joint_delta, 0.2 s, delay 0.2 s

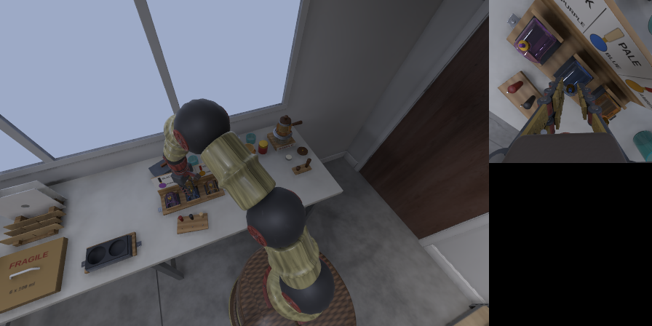R joints -21 34 20 91 0 34 -24, 597 214 939, 0 0 -100, 71 -71 0, 25. Torso joints 324. Base. Camera 47 165 1807, 55 -25 -80, -41 -91 0

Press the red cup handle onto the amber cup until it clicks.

R496473492511500524515503
